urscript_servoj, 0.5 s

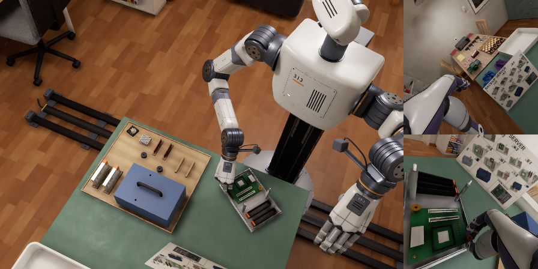R joints -3 35 -43 118 6 -57 28, 365 -106 35, 0 1 -100, 89 45 0, 5, tips 10 37 123, 24 57 125, 6 57 125, -10 40 58, -21 40 53. L joints 109 54 -66 104 82 -101 47, 522 258 603, 0 0 -100, -100 0 0, 96, tips 15 12 123, 21 -106 124, 4 -106 125, -13 -107 122, -28 -104 102. Torso joints 783. Base. Camera 954 171 1487, -42 -30 -86, -62 79 3
servoj([-0.0609, 0.6032, -0.7512, 2.0665, 0.1026, -0.9954, 0.4869]) # right
rq_move(240) # right
set_thumb([0.010, 0.037, 0.123]) # right
set_index([0.024, 0.057, 0.125]) # right
set_middle([0.006, 0.057, 0.125]) # right
set_ring([-0.010, 0.040, 0.058]) # right
set_little([-0.021, 0.040, 0.053]) # right
servoj([1.9000, 0.9417, -1.1475, 1.8090, 1.4279, -1.7714, 0.8145]) # left
rq_move(0) # left
set_thumb([0.015, 0.012, 0.123]) # left
set_index([0.021, -0.106, 0.124]) # left
set_middle([0.004, -0.106, 0.125]) # left
set_ring([-0.013, -0.107, 0.122]) # left
set_little([-0.028, -0.104, 0.102]) # left
set_torso([0.783])
set_base([0.000, 0.000, 0.0000])

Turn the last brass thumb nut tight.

servoj([-0.2101, 0.3259, -0.6447, 2.0646, -0.3332, -1.2406, 0.8199]) # right
rq_move(255) # right
set_thumb([0.012, 0.040, 0.122]) # right
set_index([0.023, 0.056, 0.124]) # right
set_middle([0.006, 0.056, 0.124]) # right
set_ring([-0.010, 0.041, 0.057]) # right
set_little([-0.021, 0.041, 0.051]) # right
servoj([1.9006, 0.9412, -1.1478, 1.8102, 1.4275, -1.7723, 0.8155]) # left
set_base([0.000, 0.000, 0.0002])
